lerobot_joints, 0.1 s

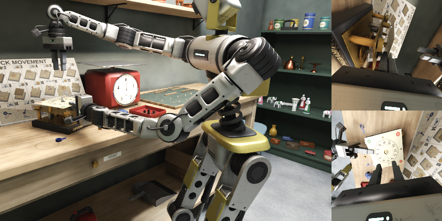R joints 99 28 -77 38 -99 107 -42, 593 -316 252, 0 0 -100, 78 -63 0, 29. L joints 39 -16 -46 52 104 -14 3, 550 -257 107, 51 -86 0, 0 0 100, 1. Torso joints 437. Base. Camera 463 780 370, -28 -92 -27, -96 28 3
{"right_j1.pos": 99.2, "right_j2.pos": 27.7, "right_j3.pos": -76.8, "right_j4.pos": 37.8, "right_j5.pos": -98.9, "right_j6.pos": 107.3, "right_j7.pos": -41.6, "right_grip.pos": 26, "left_j1.pos": 39.3, "left_j2.pos": -16.3, "left_j3.pos": -46.0, "left_j4.pos": 52.2, "left_j5.pos": 104.3, "left_j6.pos": -13.7, "left_j7.pos": 3.5, "left_grip.pos": 1, "t1.pos": 437.1, "forward.pos": 0.0, "left.pos": 0.0, "turn_left.pos": 0.0}

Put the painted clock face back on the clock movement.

{"right_j1.pos": 99.2, "right_j2.pos": 27.7, "right_j3.pos": -76.8, "right_j4.pos": 37.8, "right_j5.pos": -98.9, "right_j6.pos": 107.3, "right_j7.pos": -41.6, "right_grip.pos": 26, "left_j1.pos": 38.4, "left_j2.pos": -17.2, "left_j3.pos": -44.1, "left_j4.pos": 51.4, "left_j5.pos": 105.0, "left_j6.pos": -14.8, "left_j7.pos": 0.5, "left_grip.pos": 0, "t1.pos": 437.2, "forward.pos": 0.0, "left.pos": 0.0, "turn_left.pos": 0.0}
